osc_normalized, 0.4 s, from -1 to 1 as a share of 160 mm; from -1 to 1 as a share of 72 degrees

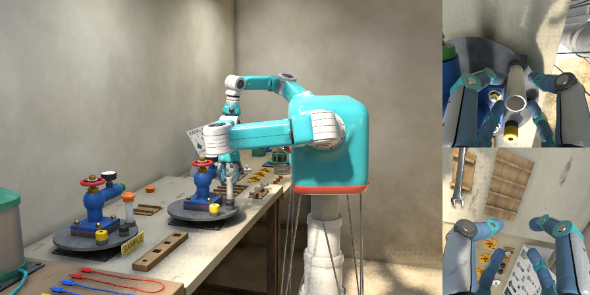R 386 -377 274, 14 0 -99, 75 -66 10, 46, tips 0 -30 123, 30 0 123, 0 30 123, -30 0 123. L 353 -45 137, 1 -2 -100, -81 -58 0, 44, tips 0 28 123, 28 0 123, 0 -28 123, -28 0 123. Base. Camera 177 1732 605, 11 -98 -19, -99 -11 -2

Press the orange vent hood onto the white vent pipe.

[0.000, 0.000, 0.000, 0.000, 0.000, 0.000, 0.28, 0.000, 0.000, 0.000, 0.000, 0.000, 0.000, 0.000, 0.000, 0.000, 0.000, 0.000, 0.000, -0.007, 0.002, 0.195, 0.000, 0.000, 0.000, 0.32, 0.000, 0.000, 0.000, 0.000, 0.000, 0.000, 0.000, 0.000, 0.000, 0.000, 0.000, 0.000, 0.000, 0.000, 0.000]
